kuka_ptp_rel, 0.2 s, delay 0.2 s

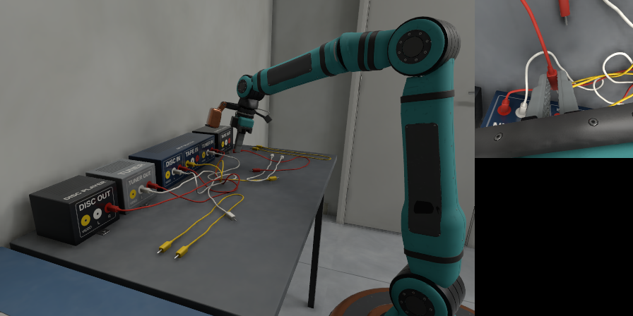R joints 33 5 102 12 66 -63, 641 -329 884, 20 9 -97, -43 90 0, 12. Camera 361 769 1198, 24 -93 -29, -97 -25 1

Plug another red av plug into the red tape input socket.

PTP_REL {A1 -2.58, A2 1.66, A3 -1.02, A4 -2.87, A5 -1.85, A6 11.52}
GRIP(0.1)
